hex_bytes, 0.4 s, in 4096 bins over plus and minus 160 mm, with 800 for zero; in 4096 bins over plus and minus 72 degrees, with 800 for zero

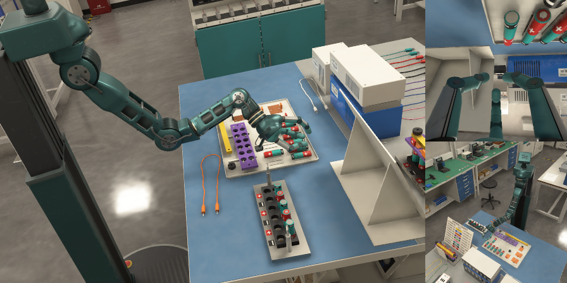R 164 771 1063, 87 48 1, 24 -44 86, 30, tips 0 -23 153, 20 12 153, -20 12 152. Base. Camera 880, -10 57 82, 98 18 0

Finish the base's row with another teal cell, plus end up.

9F9864773827A15627CAF800800800800800800800800800800800800
